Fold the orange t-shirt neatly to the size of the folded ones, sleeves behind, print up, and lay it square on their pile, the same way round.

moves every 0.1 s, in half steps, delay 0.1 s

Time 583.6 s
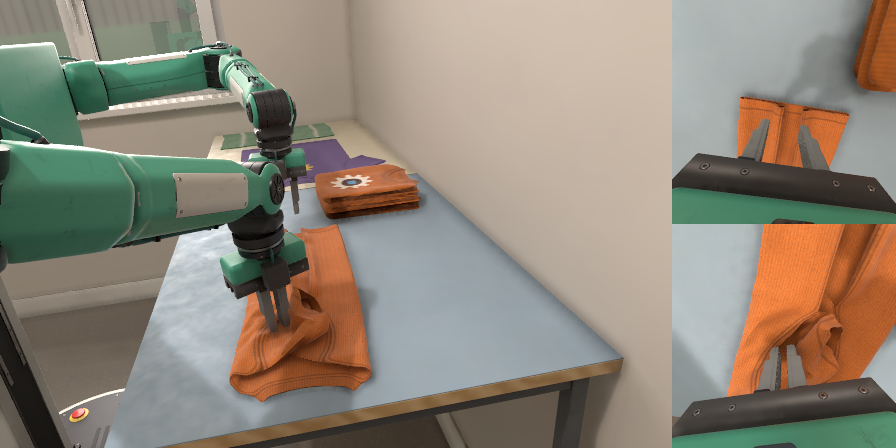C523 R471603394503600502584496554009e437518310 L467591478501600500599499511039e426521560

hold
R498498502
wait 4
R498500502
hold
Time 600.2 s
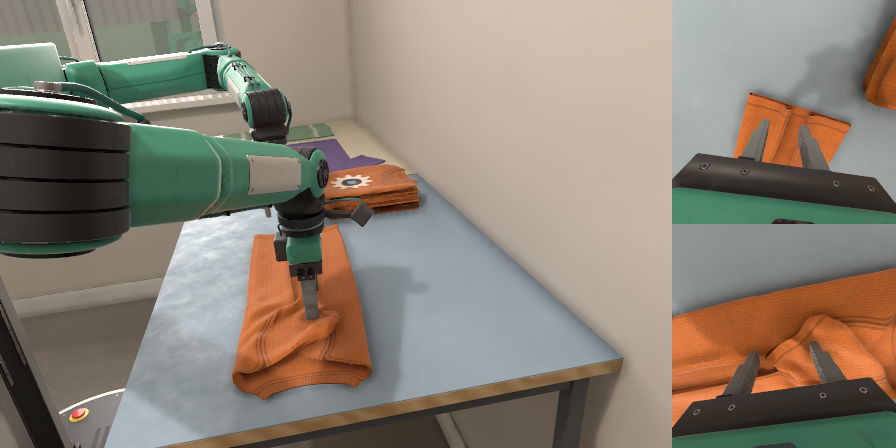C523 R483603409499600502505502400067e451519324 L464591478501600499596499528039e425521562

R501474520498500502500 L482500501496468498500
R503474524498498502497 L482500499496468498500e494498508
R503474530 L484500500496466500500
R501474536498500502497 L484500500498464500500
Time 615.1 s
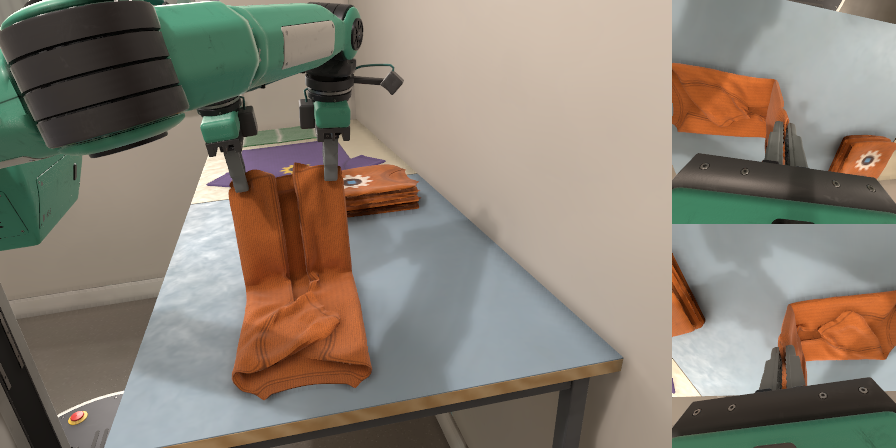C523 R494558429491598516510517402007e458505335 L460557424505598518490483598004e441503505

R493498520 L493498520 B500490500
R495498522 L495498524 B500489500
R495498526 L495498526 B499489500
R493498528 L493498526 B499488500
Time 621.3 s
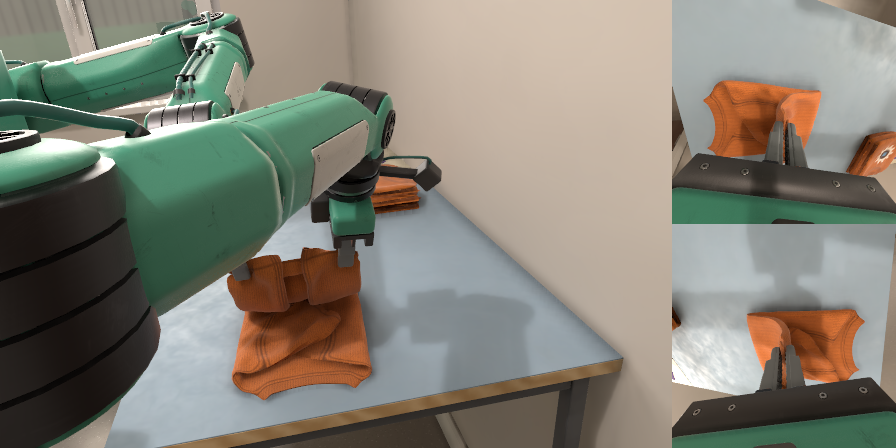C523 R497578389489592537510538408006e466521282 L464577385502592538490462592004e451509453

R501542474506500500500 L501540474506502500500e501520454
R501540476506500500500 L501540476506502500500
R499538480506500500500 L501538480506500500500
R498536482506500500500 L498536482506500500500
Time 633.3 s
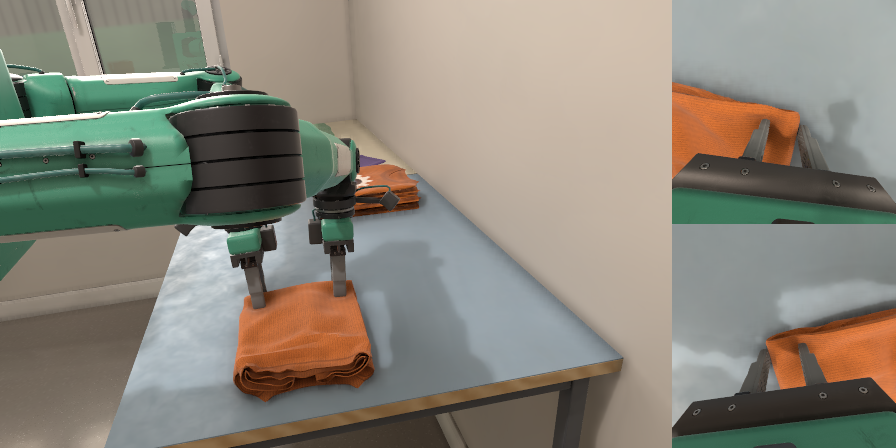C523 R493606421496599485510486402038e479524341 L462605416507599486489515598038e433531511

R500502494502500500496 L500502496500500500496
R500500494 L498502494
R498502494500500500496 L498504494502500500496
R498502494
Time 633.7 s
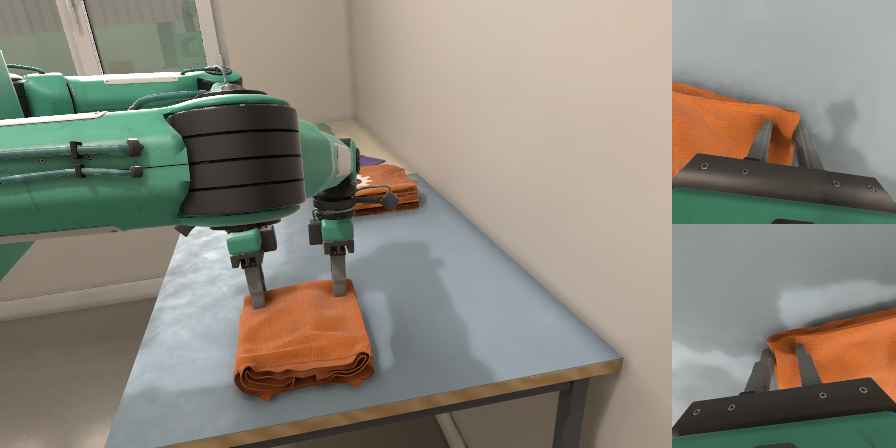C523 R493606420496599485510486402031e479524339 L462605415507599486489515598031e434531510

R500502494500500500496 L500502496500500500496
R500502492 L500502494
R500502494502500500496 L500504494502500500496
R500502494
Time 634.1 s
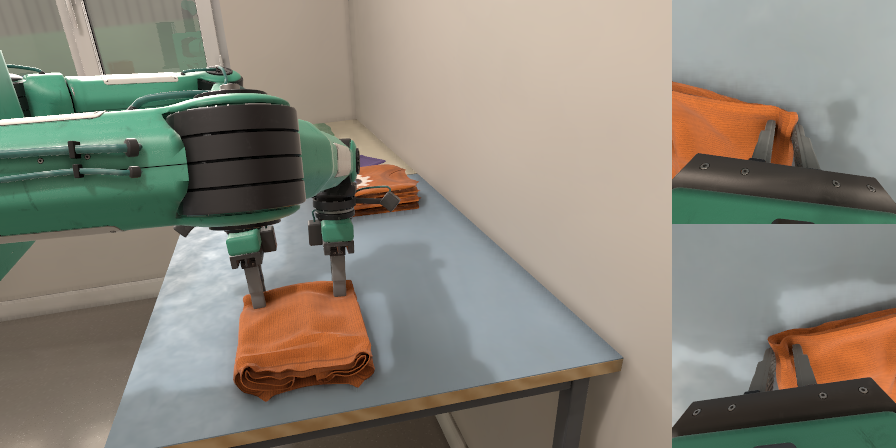C523 R493605419497599485510485402024e479524339 L462605414508599486489515598024e434531509

R500502492500500500496 L498502494500500500496
R500502492 L498502494
R500502494500500500496 L498502494500500500496
R500502492 L498502492
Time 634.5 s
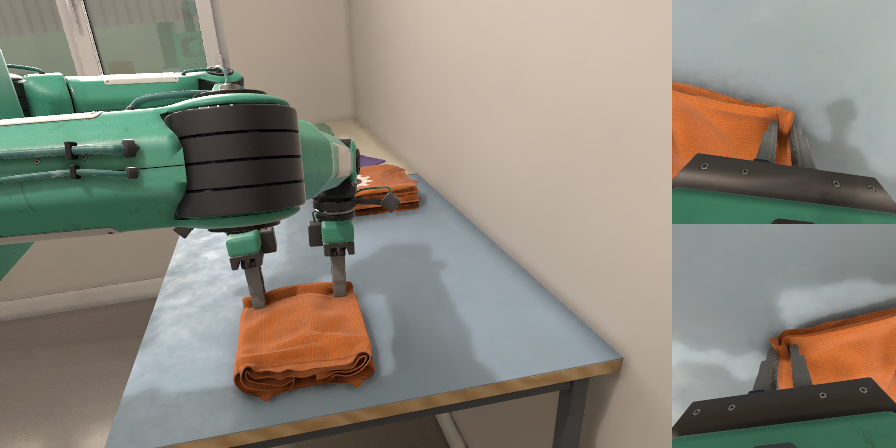C523 R493605418497599485510486402017e479524338 L462604413508599486489515598017e435531508

R498502492500500500496 L498502492502500500496
R498502492 L498504494
R498502496500500500497 L498504496500500500497
L498502498
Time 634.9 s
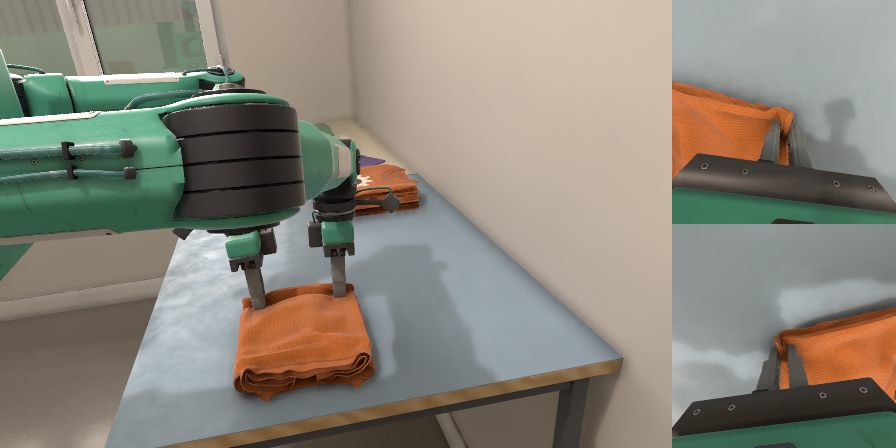C523 R493605417497599485510486402011e479524337 L462605412508599487489514598012e436531507

R500504498500500500497
R500504498 L498502500500500502497
hold
hold
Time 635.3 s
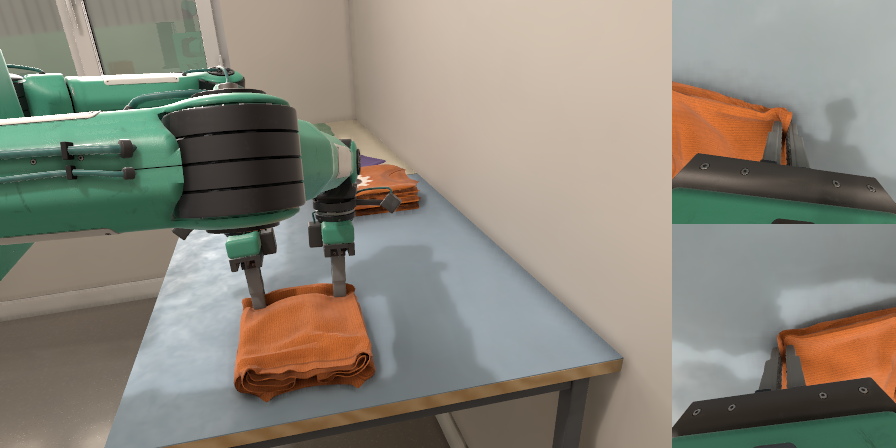C523 R493605417497599485510485402007e479524337 L462604412507599487489514598007e436531507

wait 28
R500494496502500500500 L498494498502502500500
R500484496504498502500 L498484496
R500474494 L498474492
R500468492502500500500 L498466492502500500500
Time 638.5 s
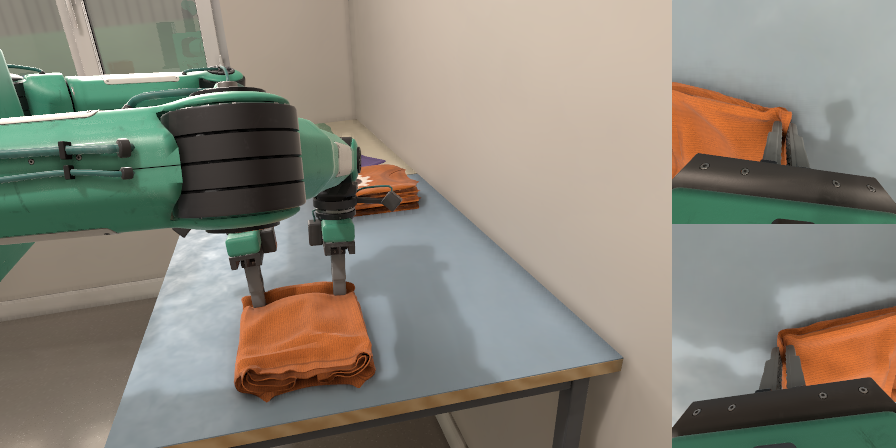C523 R493603417495599486511487401007e479522335 L462602412507599487490514599007e436530507

R500462492 L498462492504500500500
R500458492502500500500 L498460490
R500456490504500500500 L500458490502500500500
R500454488 L500456490502500500500
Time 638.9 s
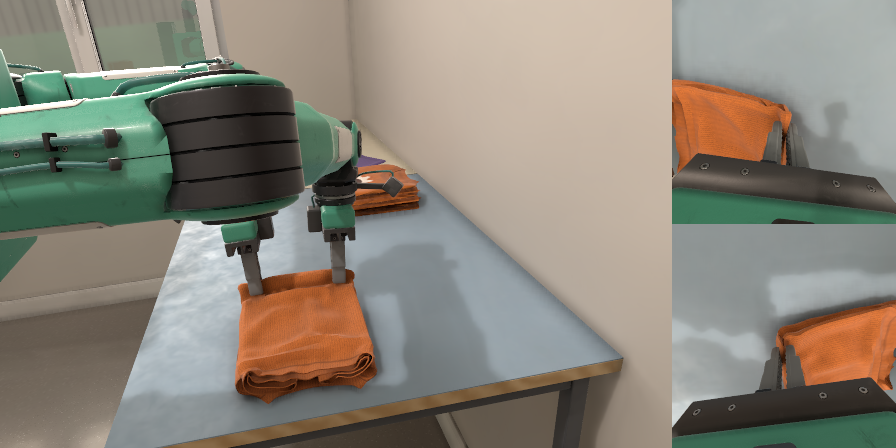C523 R494595415495599488511488401007e479518331 L462594410507599489490512599007e437525505

R500454486504500500500 L500454488504500500500
R500452488 L500452486504500500500e511464480
R500450486502500500500 L500450486504500502500
R498450486504500500500 L500450486504500500500
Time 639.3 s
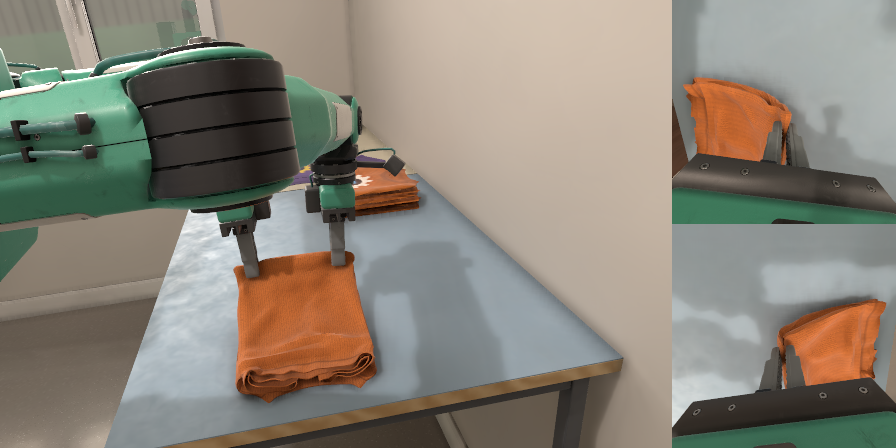C523 R494587413496599490511491401007e479514327 L463586408507599491489510599007e439520502

R500452486 L500452486504500500500
R500448486504500500500 L500450484
R498450486 L500450486504500500500
R500450486502500500500 L500450488504500500500
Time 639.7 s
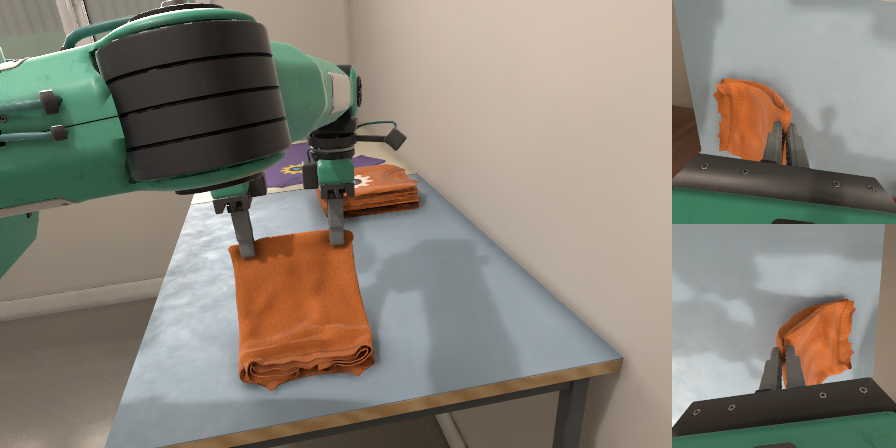C523 R494576410495600493511493401007e478509322 L463575405506600493489507599007e440513499

R500452488504500500500 L500452488504500500500
R498454490 L500454490504500500500
R498454492504500500500 L498456492
R498456494 L498456494504500500500e500472486
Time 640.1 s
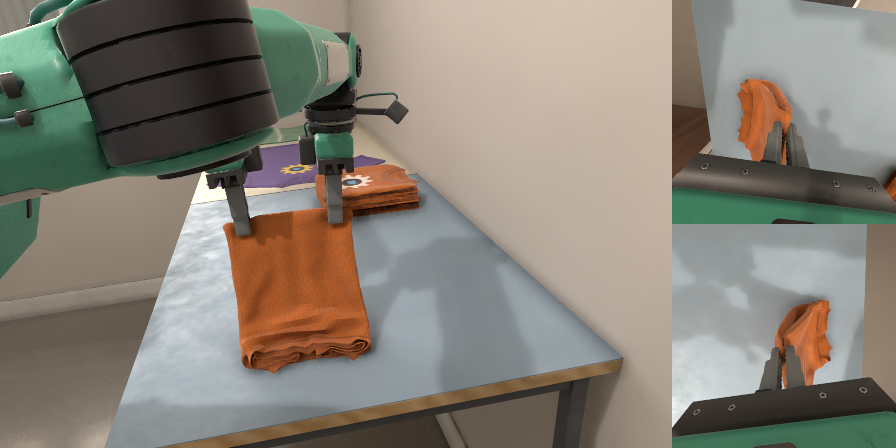C523 R495566407495600495511496401007e477505318 L463565402506600496489504599007e442507495

R498458494502500502500 L498458496e498472488
R500458496502502502500 L500460496502500500500
R500462498504502500500 L500464498502500500500
R498466500 L498466500504500500500
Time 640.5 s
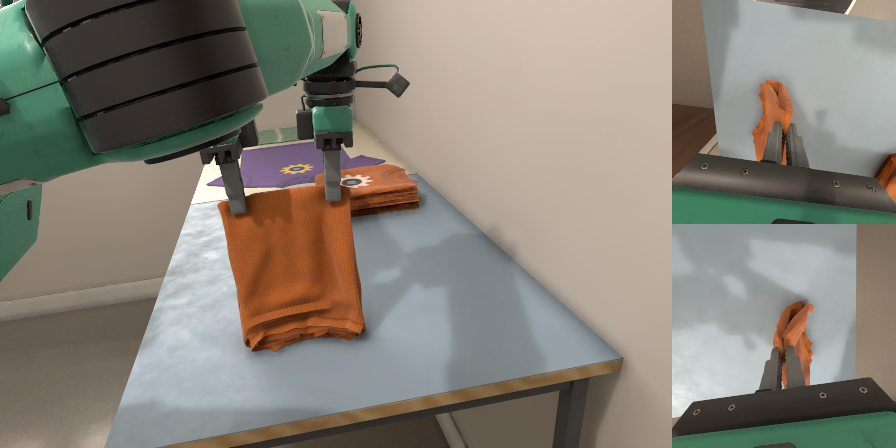C523 R495557406494600497511498401007e476502316 L463557401506600498489502599007e441502493

R498468500 L498468500
R496472502502498500500 L498472502502500500500
R496476502 L498476502
R498480502502500500500 L498482502502500500500
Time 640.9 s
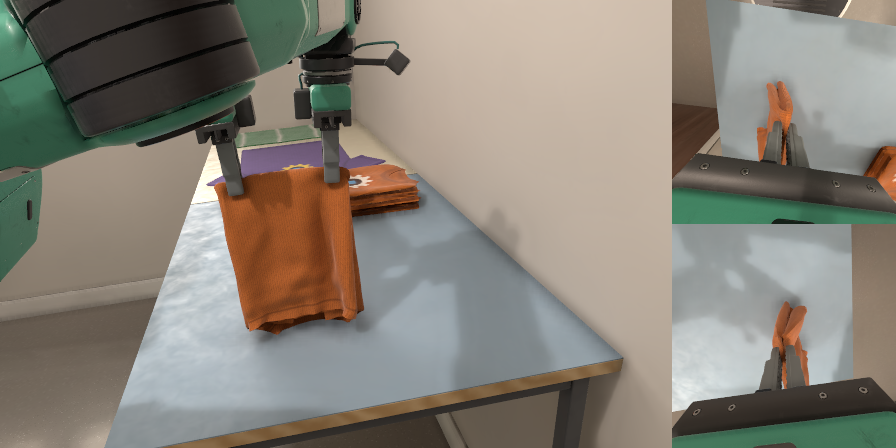C523 R495551406495600499511500401007e475499315 L463550401505600500489501599007e441498491

L496488502
hold
R498498500 L498498500
hold
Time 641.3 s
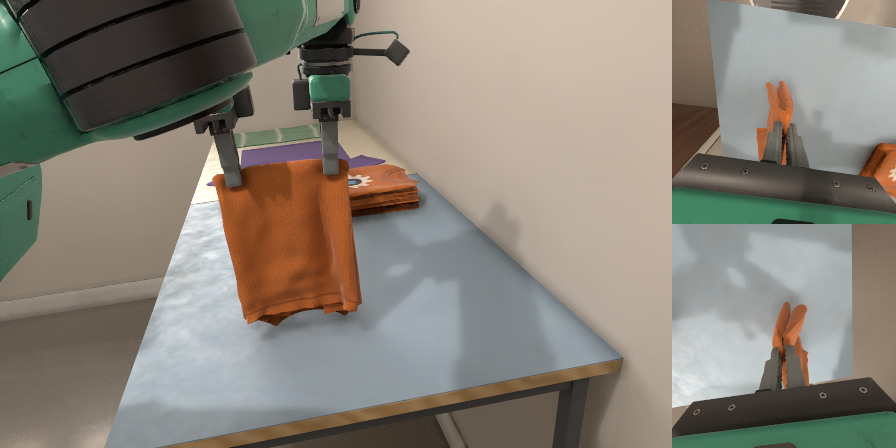C523 R495549406494600500511501401007e475498315 L463548401505600501489500599007e440497491

hold
hold
hold
hold
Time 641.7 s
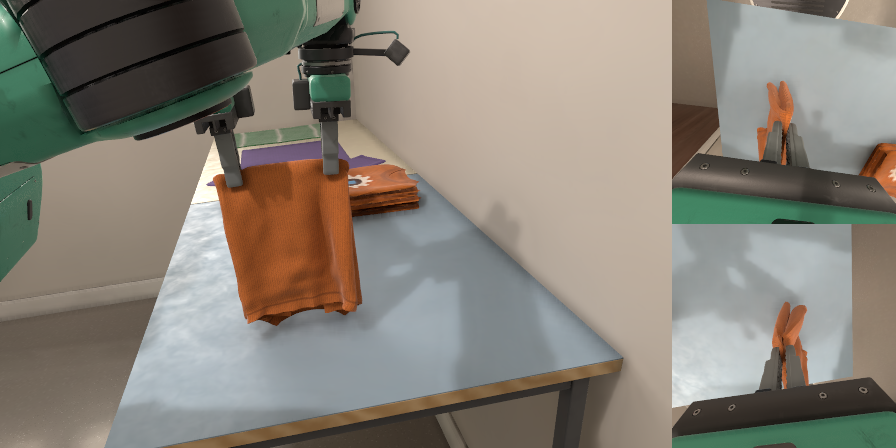C523 R495549406494600500511500401007e475498315 L463548401505600501489500599007e441497491

hold
hold
R498494500502506500500e498492500 L498496504502506500500
R498488500502512500500e498492500 L500492510502510500500
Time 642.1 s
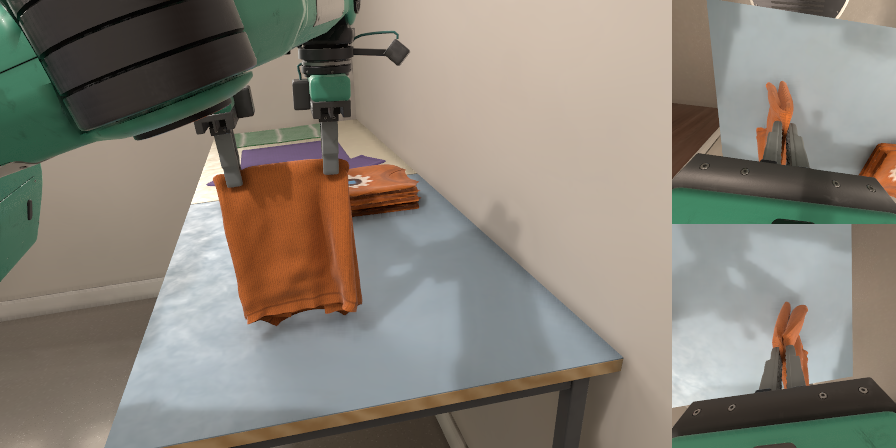C523 R495549406494600500511500401007e475498315 L463548401505600501489500599007e441497491

R498486498504514500500e498496494 L500488512504514500500
R498488498504516500500 L500488514506516500500
R500486496506518500500 L502486516506518500500
R500484496506520498500 L501484520506520500500
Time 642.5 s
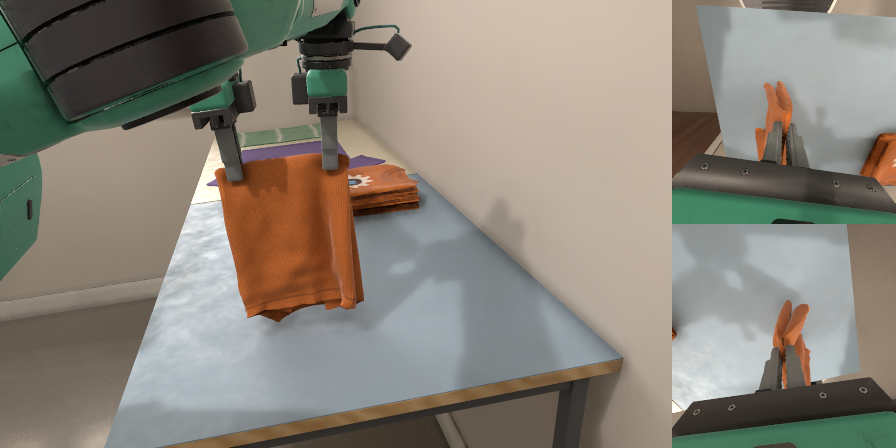C523 R495547406494600503501503400007e474496313 L464546403505600503499497600007e440496492

R500482496508522498500 L501484522506522500500
R498482496508522498500 L503484524508522498500
R498482496508524500500 L503484524508524498500
R498482498508526498500 L503482526508526498500
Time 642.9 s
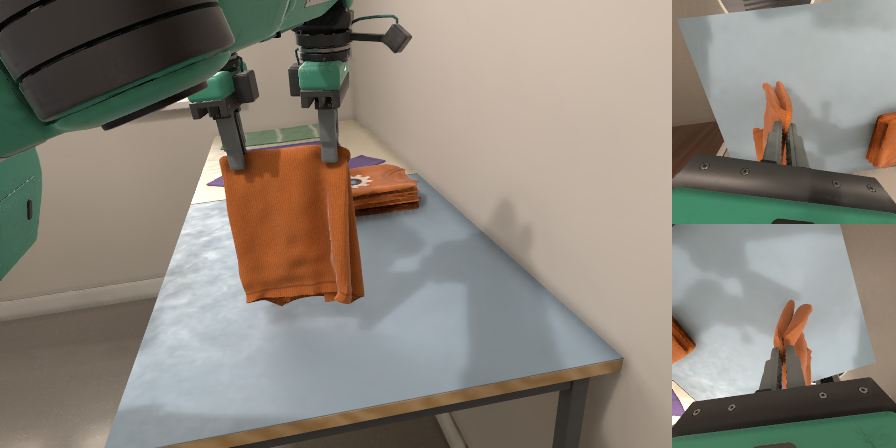C523 R495543405496600509486508401007e473495309 L465543408506600507515492599007e439495494

R498484498508526498500 L505482528510528498500
R496482498508528498500 L507482530510528496500
R496482500508530496500 L509482530508528496500e488490516
R496482502508530496500 L509482532508528496500e488492518
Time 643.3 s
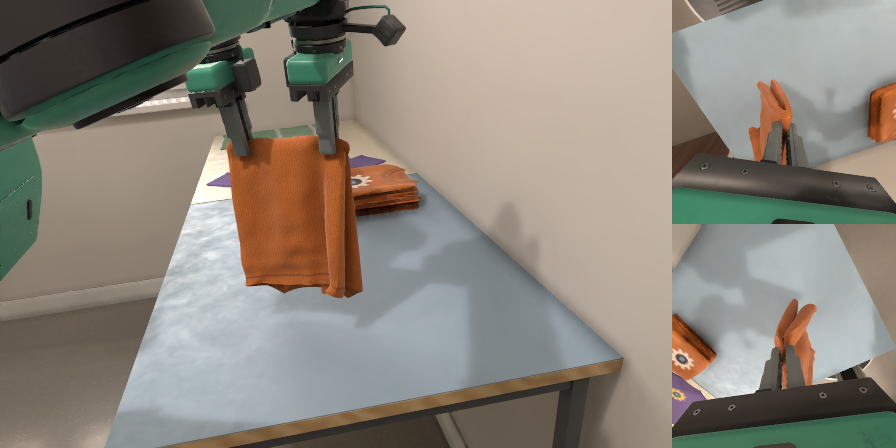C523 R496540404500599515467514407007e472494305 L466540414510599512534485593007e437493496

R494482502510530496500 L509482532510530496500e487494520
R494482502510530496500 L511484532510530494500e487496522
R494484504508530494500 L513484532508530494500e485498524
R494484506508530494500 L515484534508532494500e485500526
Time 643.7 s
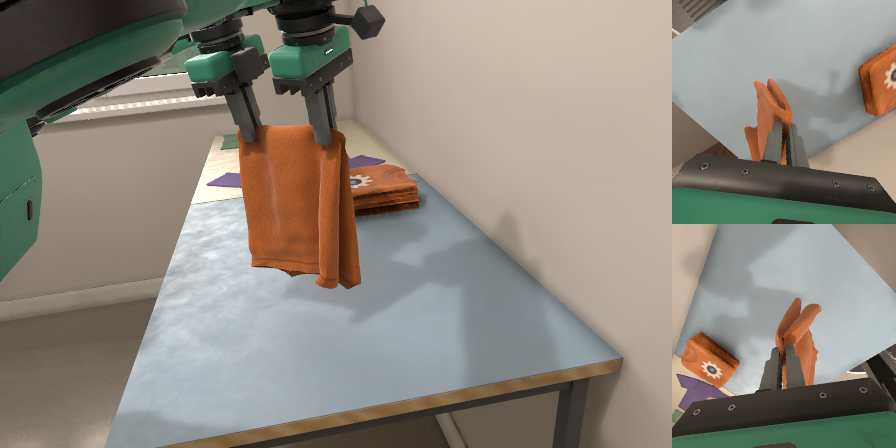C523 R495537404507597521447522418007e470492301 L469536420516597516552478582007e434491500

R492484508508530494500 L515486534508532494500e485502526
R492484508506530492500 L515486532506530492500e483502528
R492486510506530492500 L515486532506530492500
R490488512506530494500 L517486534506530492500
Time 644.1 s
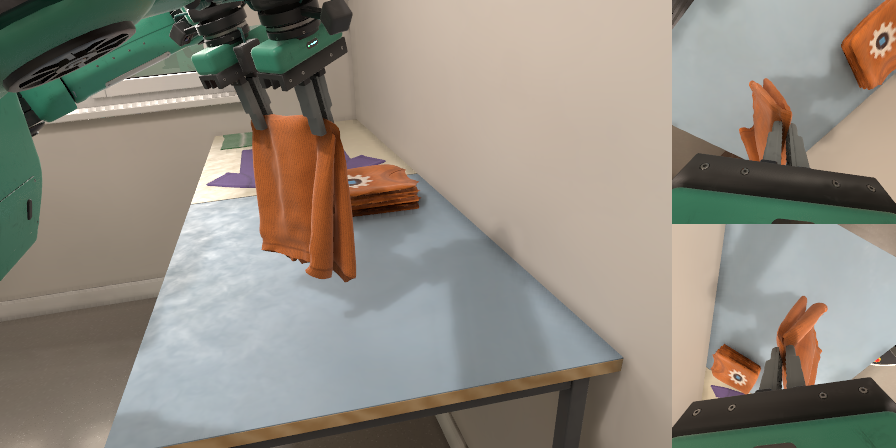C523 R494534406517596524432529433007e468488300 L473533428524596516569471567007e430491506

R490488512506530494500 L517488532506528492500
R490488512506528492500 L517490530506528492500
R490490514504528492500 L517490528504528492500
R490490514504526492500 L517490528504526492500
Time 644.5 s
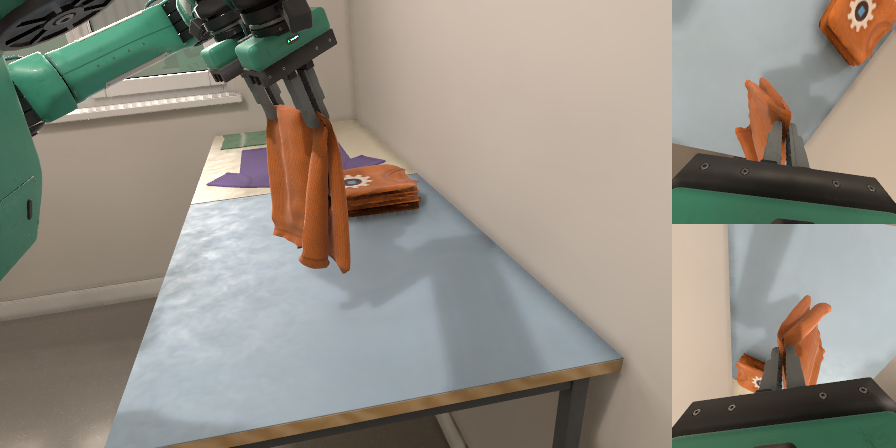C523 R492532408527593524421536451007e467484302 L477531435533593514579464549007e426492512

R492490516502524492500 L515492526504524492500
R492492514502524492500 L515492524502524492500
R492492514502522494500e495478526 L515492522502522494500
R490494516502520494500e491468528 L513494520502520494500
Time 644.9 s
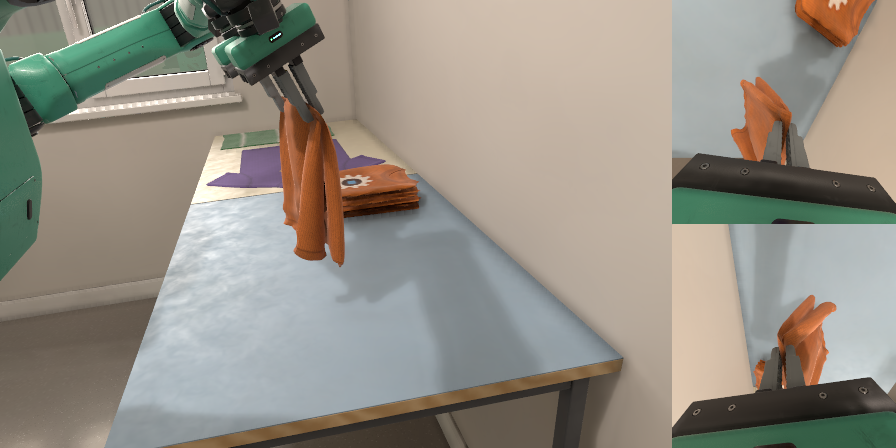C523 R491530412538591519415542469007e466479308 L481529441541591509585458531007e421495520

R485496520502516494500e465422537 L511494518502520494500
R486496518502514496500e425370550 L510494518502518494500
R482498517500512498500e382338575 L508494516500514494500
R492492508500514496500e359344592 L506494512500512494500
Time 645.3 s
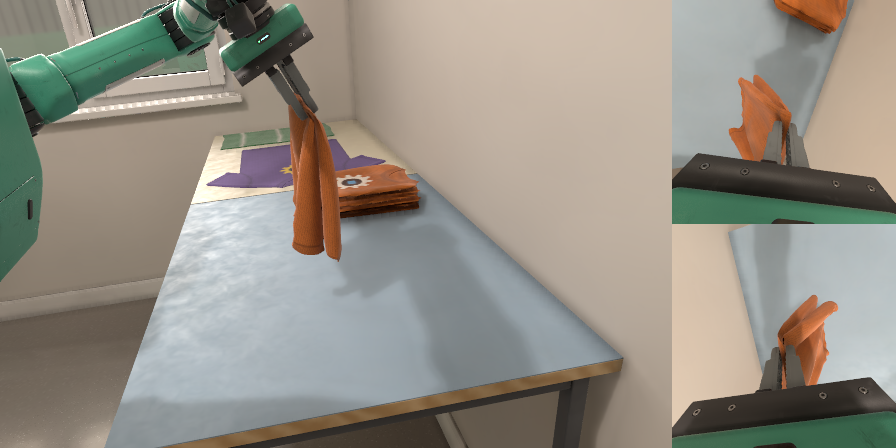C523 R489530415542589516413545478006e458463314 L484529445545589505587455520007e418497523

R504488498502510496500e400406565 L504496506
R506490494
R504500492502502500500
hold
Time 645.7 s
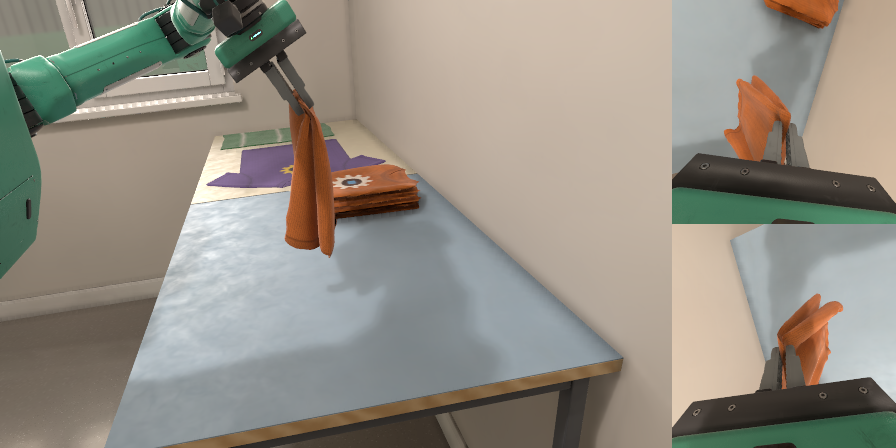C523 R489529416545588513413547485006e437441327 L485528447547588503587453515007e417498525

L496498500
hold
hold
R498498498
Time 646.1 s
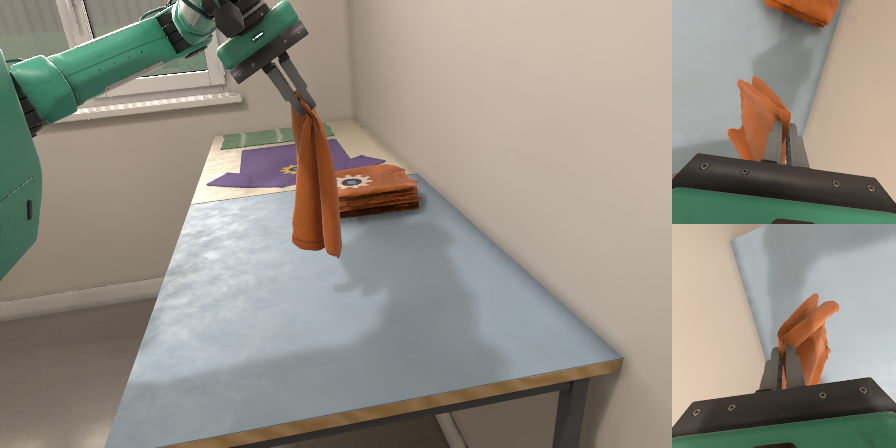C523 R489529416546588513413547485006e437441327 L485528447547588503587453515007e417498525

R498498498 L498496498
R496498500
hold
hold
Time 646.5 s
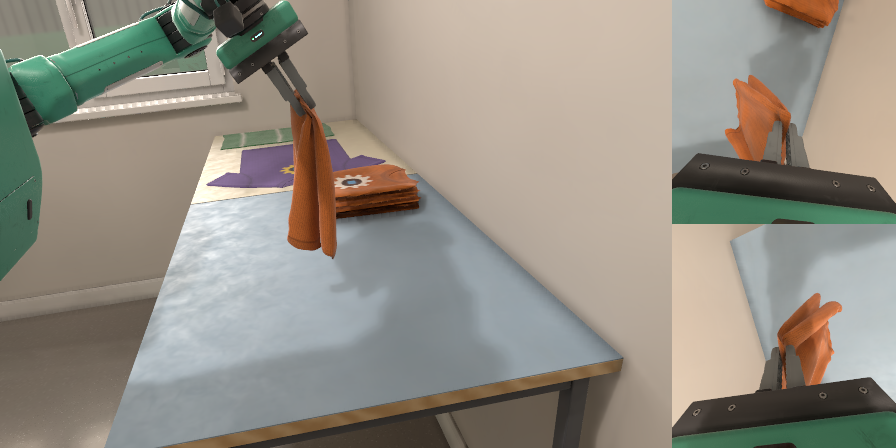C523 R489529416545588513413547485006e437441327 L485528447547588503587453515007e417498525

hold
B500501500
B500507500
R498498498 B501517500
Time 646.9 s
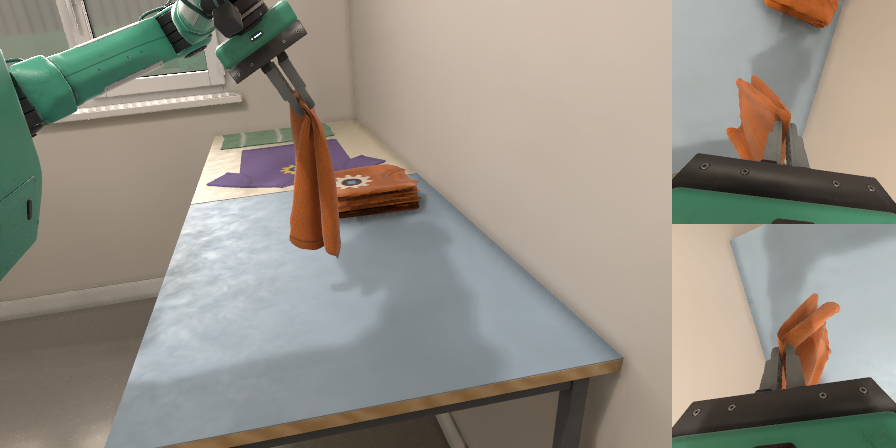C523 R489529416545588513413547485006e437441327 L485528447547588503587453515007e417498525

B501528500
B501538501
B501546501
B502554500
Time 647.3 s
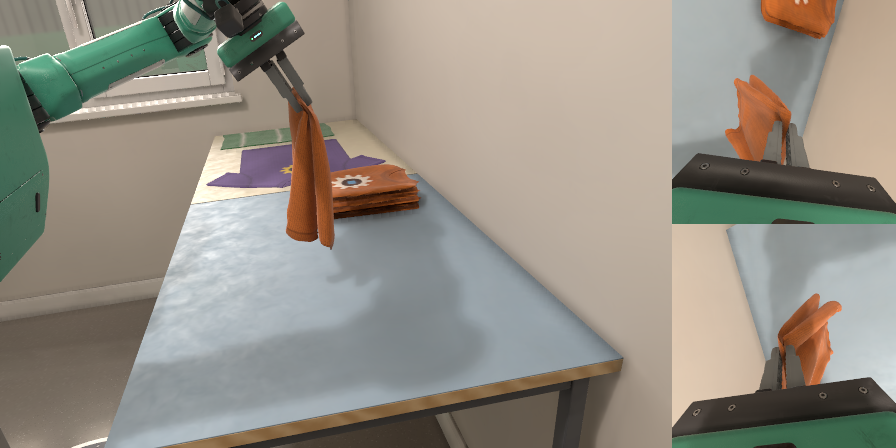C523 R487529426545588513413547485006e435441338 L483528457547588503587453515007e414498536

B502560500
B502565501
B502568501
B502569501
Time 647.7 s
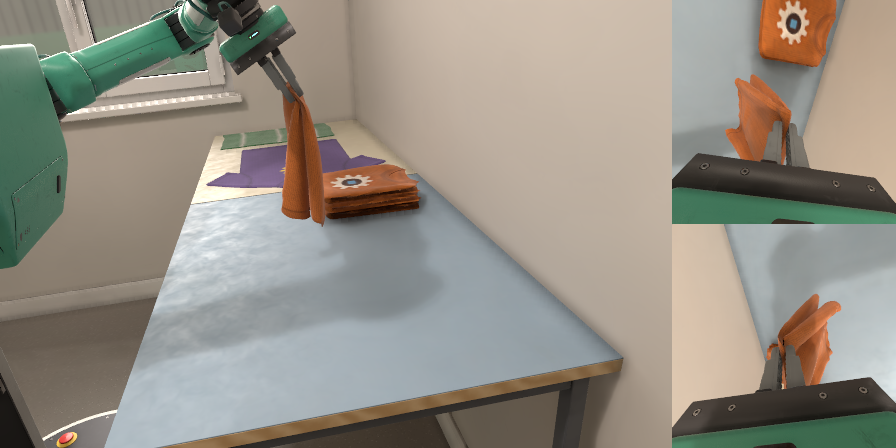C523 R482529451545588513413547485006e430441362 L478528482547588503587453515007e409498561

B502567501
B502565501
B502561501
B502556501
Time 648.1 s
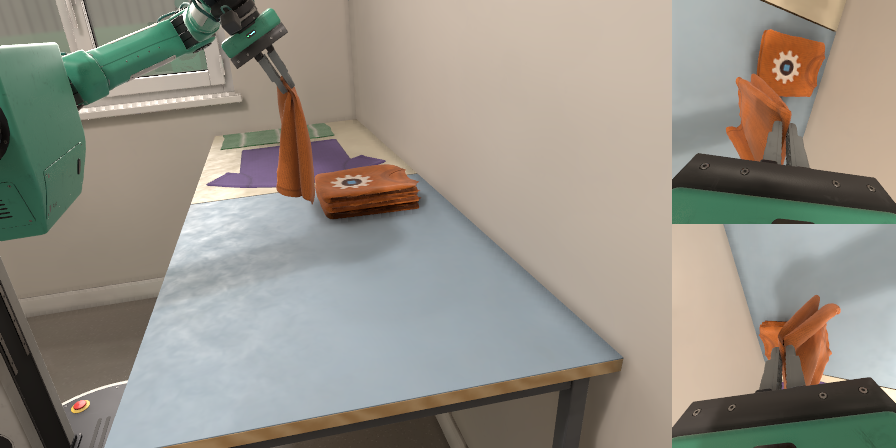C523 R476529480545588513413547485006e425441391 L472528511547588503587453516007e403498589

B502548501
B502539500
B501529500
B500519500
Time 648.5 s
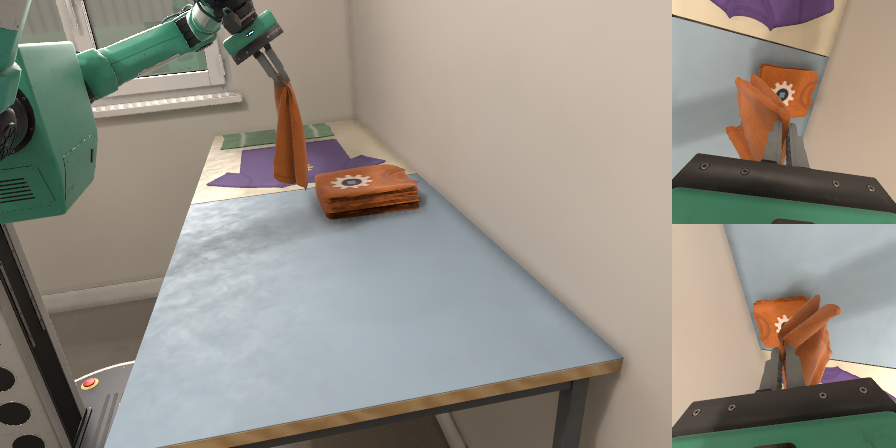C523 R472529502545588513413547484006e421441412 L468528533547588503587453516007e399498610

B500509500
hold
hold
hold
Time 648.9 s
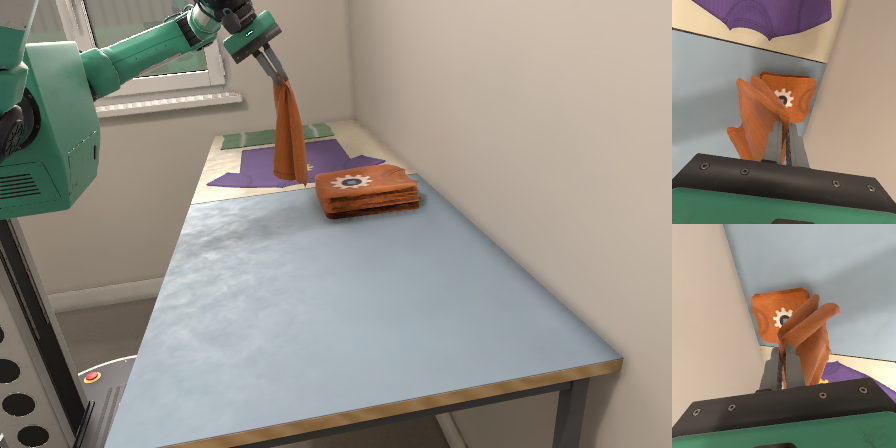C523 R471529506545588513413547485006e420441417 L467528537547588503587453516007e398498615

hold
hold
hold
hold
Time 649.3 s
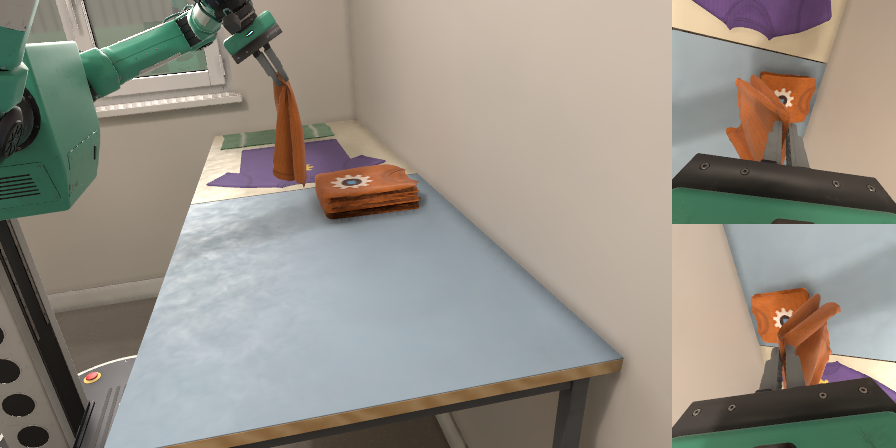C523 R471529506545588513413547485006e420441417 L467528537547588503587453516007e398498615

hold
hold
hold
hold
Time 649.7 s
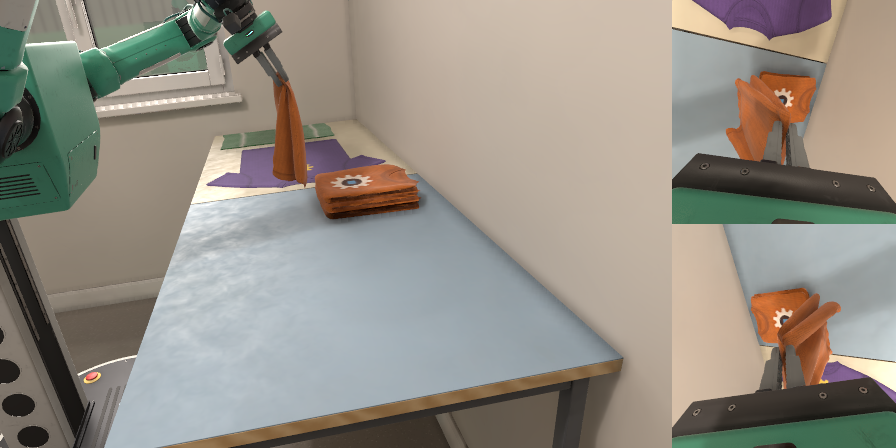C523 R471529506545588513413547485006e420441417 L467528537547588503587453516007e398498615

hold
R514498500 L512498500
R530496501500500498500 L528496503500500498500
R544496504 L540498503
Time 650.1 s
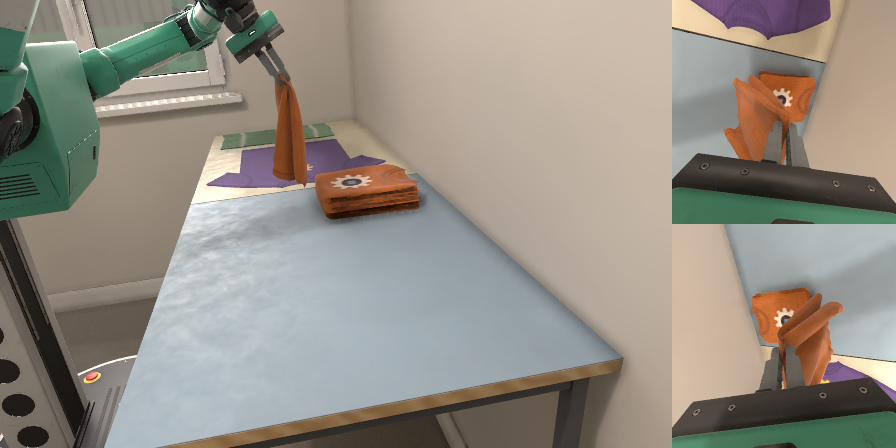C523 R473529506545588513413547484006e421442417 L469528537547588503587453516007e398498615

R550496504502500496500 L548498504502500496500
R554496504502500496500 L554496506
R560494506502500494500 L560494506500500496500
R564496508 L564494506500500494500
